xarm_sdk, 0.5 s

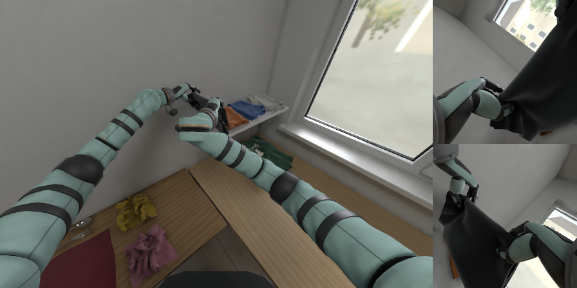R 565 -5 1340, 68 -28 -68, 63 -25 73, 7, tips 17 39 102, 17 72 108, 2 45 107. L 701 99 1339, 56 -48 -68, -52 44 -73, 11, tips 16 -37 102, 18 -73 108, 2 -48 107. Base. Head 0 40. Camera 80 2 1598, 76 0 -65, 0 -100 0
right.set_servo_cartesian([564.6, -5.1, 1339.7, 133.0, 0.2, 67.9])
right.set_gripper_position(76)
right.move_thumb(17.3, 39.0, 101.8)
right.move_index(16.8, 72.3, 108.1)
right.move_middle(2.5, 45.4, 107.1)
left.set_servo_cartesian([701.2, 99.2, 1339.2, -132.9, -0.1, -130.4])
left.set_gripper_position(117)
left.move_thumb(15.8, -36.7, 102.4)
left.move_index(17.6, -73.1, 107.7)
left.move_middle(2.3, -47.6, 107.2)
base.move(0.0, 0.0, 0.0)
head.move(0.0, 40.1)

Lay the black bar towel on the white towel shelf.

right.set_servo_cartesian([602.6, -3.4, 1320.3, 133.1, 0.1, 68.2])
right.set_gripper_position(5)
right.move_thumb(14.9, 49.0, 97.0)
right.move_middle(3.8, 35.1, 102.0)
left.set_servo_cartesian([739.1, 102.7, 1320.3, -133.1, 0.1, -129.7])
left.set_gripper_position(0)
left.move_thumb(14.5, -49.2, 96.7)
left.move_index(17.7, -73.8, 107.9)
left.move_middle(3.9, -36.4, 101.9)
base.move(0.1, 0.0, 0.0)
